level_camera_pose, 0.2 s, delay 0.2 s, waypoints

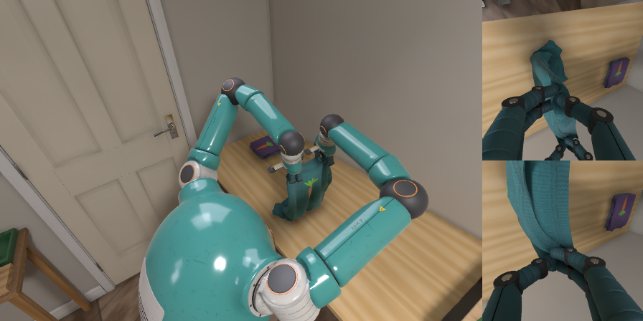R 242 612 806, 4 87 49, -39 -43 81, 0, tips 0 -17 143, 12 -9 142, -12 -4 144. L 109 613 725, 5 88 48, -30 -44 85, 0, tips 0 -1 143, 12 -13 146, -12 -17 145. Base. Camera 1654, -7 59 80, 99 12 0
R561653451504587549461457581000t500500500i500500500m500500500 L527653431505588548470456585000t500500500i500500500m500500500 B500500500

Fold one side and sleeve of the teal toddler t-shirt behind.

R566663444502591542460462583000t500523489i500488492m500482489 L532663424505591541471462588000t500477484i500522490m500518493
